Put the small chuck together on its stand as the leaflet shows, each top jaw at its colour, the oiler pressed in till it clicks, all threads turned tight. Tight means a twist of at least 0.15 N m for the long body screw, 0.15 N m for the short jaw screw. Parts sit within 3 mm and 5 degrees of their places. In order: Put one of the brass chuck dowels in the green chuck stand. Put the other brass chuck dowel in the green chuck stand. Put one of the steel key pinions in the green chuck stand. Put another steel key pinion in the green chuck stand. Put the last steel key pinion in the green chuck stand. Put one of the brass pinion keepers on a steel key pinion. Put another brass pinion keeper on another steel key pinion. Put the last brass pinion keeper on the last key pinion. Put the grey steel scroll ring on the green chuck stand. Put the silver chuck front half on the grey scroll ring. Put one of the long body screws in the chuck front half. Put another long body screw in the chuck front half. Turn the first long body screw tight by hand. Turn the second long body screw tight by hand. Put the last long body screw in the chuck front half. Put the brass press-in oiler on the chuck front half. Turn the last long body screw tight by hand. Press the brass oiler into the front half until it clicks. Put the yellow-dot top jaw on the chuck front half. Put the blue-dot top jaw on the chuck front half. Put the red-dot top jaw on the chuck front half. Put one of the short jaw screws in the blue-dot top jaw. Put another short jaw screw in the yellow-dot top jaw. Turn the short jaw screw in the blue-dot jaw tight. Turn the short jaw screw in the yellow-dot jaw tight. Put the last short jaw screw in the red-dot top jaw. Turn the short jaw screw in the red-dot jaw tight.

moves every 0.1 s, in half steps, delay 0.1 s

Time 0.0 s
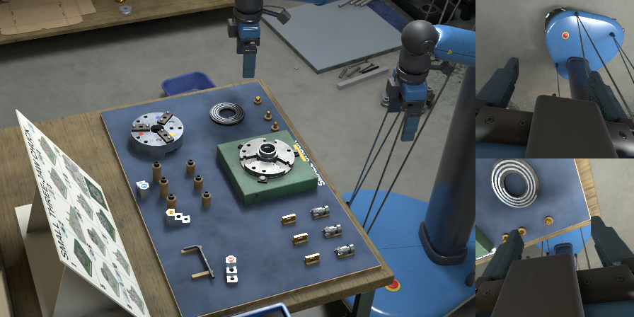C541 R517780660500600500487500599094e584740699 L605780603500600500487500599094e679740627

hold
R500494500 L500494500
R500480500e500482500 L500480500e500482500
R500464500e500464500 L500464500e500464500
R500458500e500456500 L500458500e500456500
R503462501e500458500 L500462500e500458500
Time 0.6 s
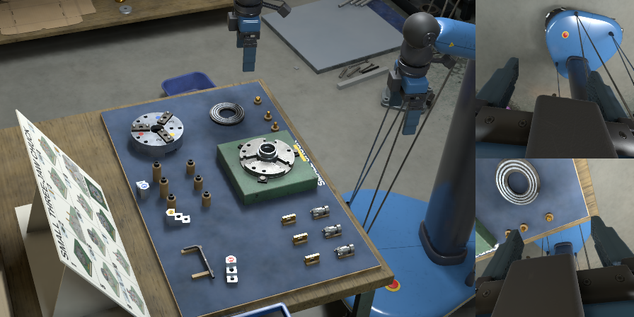C541 R517776660500600500487500599094e584736699 L605776603500600500487500599094e679736627

R500472500e501468502 L500472500e502466499
R500488500
L500498500
hold
hold
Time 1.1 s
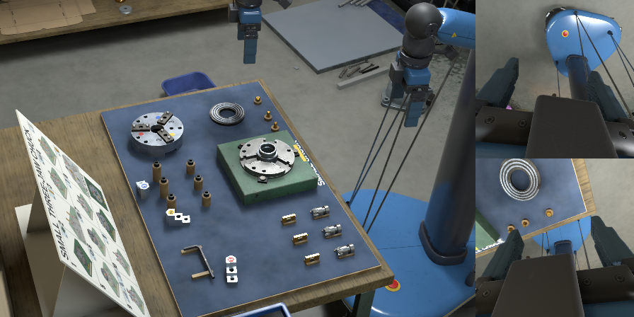C541 R517770660500600500487500599094e585730699 L605770603500600500487500599094e679729627

hold
hold
B504502502
B509506506
B515511510
B521515514
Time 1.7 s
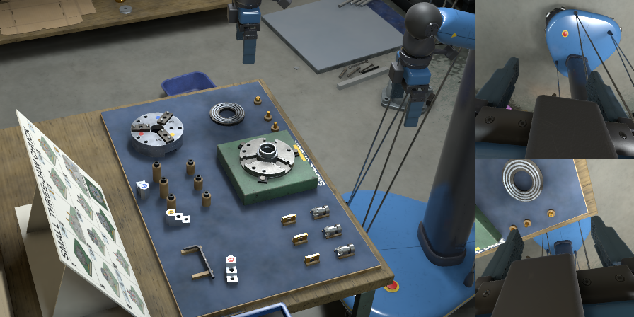C541 R516769658500600500486500599094e583730697 L604770602500600500486500599094e678729626

B527518517
B530521519
B533523521
B535524523
B536525524
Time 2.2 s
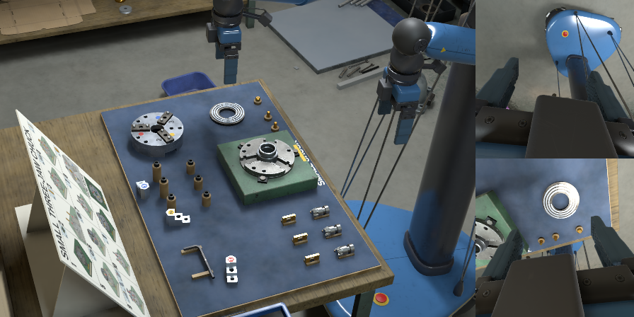C541 R503770636500600500479500598094e568730679 L595770586500600500479500598094e668729615

B536526524
B536525524
B534523523
B531522520
B527519518
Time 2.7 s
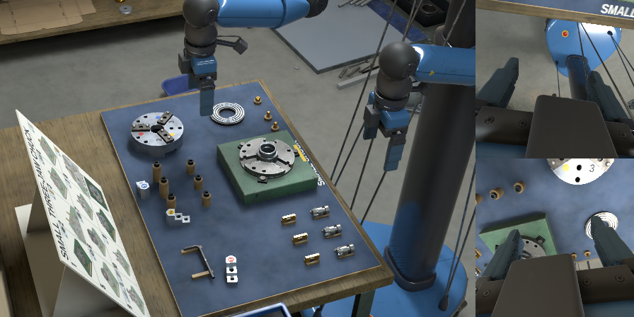C541 R489770605500600500470500595094e550730655 L585770564500600500470500595094e655729600

B523516515
B518512512
B512508508
B506504504
hold
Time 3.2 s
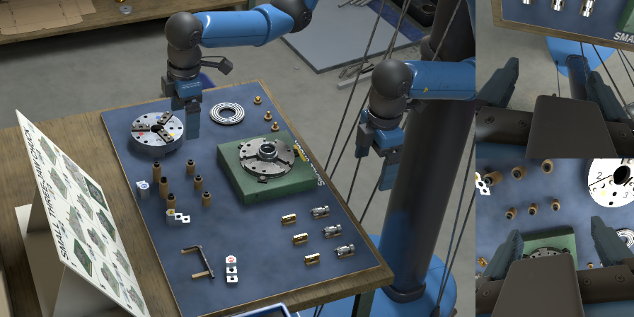C541 R483770588500600500465500594094e540730640 L581770552500600500465500594094e648729591

hold
hold
hold
L499500498
hold
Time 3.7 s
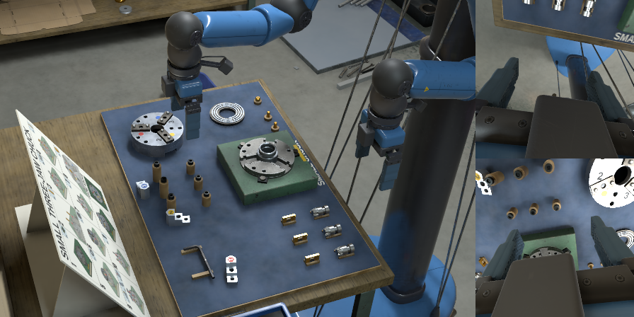C541 R483770587500600500465500594094e540730640 L581770552500600500465500594094e648729591

hold
hold
hold
R516504513500498500460 L493512488500500500460
R533508527500496500460 L482526469500500500460
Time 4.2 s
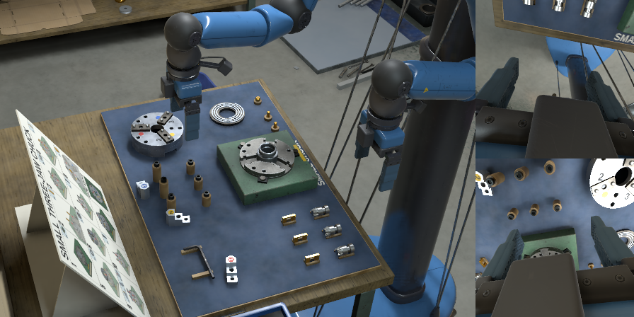C541 R483770587500600500465500594094e540730640 L581770551500600500465500594094e648729591

R559510546500492500460 L467530443500500500460
R581510563500488500500 L455534421
R597512574498486501460 L455548421500500500460
R601512578498484501460 L463562435498500501460
R605512581500484500466 L479568461498500501472
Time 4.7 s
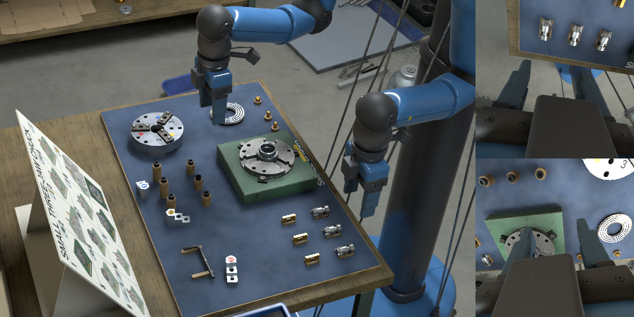C541 R500772601499600499457501590054e556738654 L572780535500600501465499594056e631737587

R606516581502486499500 L493568483
R604536579502486499500 L498568496
R595558574503486497500 L500564500
R573570558501490497500 L501538502
R549574538500494500500 L500512500
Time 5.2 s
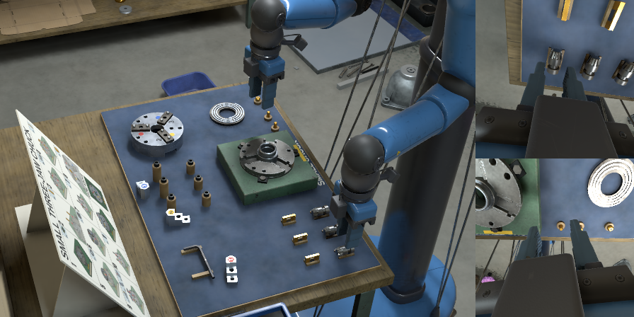C541 R528781623500600500445500583034e582740680 L569799529500600500465500594028e627738584

R525576518500496500500
R507570506
R501542502
R500512500
hold
